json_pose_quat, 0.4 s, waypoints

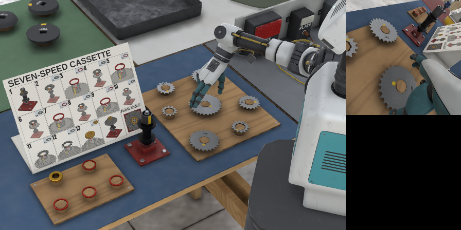R 359 -556 48, -1 -3 -100, 52 85 -3, 96, tips 15 2 124, 26 138 103, 4 133 117, -10 41 66, -21 39 60. Base. Camera 120 1005 1296, 18 -74 -65, -97 -26 3
{"arm": {"position": [0.359, -0.556, 0.048], "rotation": [0.001, -0.271, -0.962, 0.017], "gripper": 0.096, "thumb": [0.015, 0.002, 0.124], "index": [0.026, 0.138, 0.103], "middle": [0.004, 0.133, 0.117], "ring": [-0.010, 0.041, 0.066], "little": [-0.021, 0.039, 0.060]}, "base": [0.000, 0.000, 0.000]}

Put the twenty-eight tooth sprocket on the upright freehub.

{"arm": {"position": [0.360, -0.556, 0.027], "rotation": [0.002, -0.275, -0.961, 0.017], "thumb": [0.015, 0.002, 0.125], "middle": [0.004, 0.138, 0.114], "ring": [-0.010, 0.041, 0.067]}}
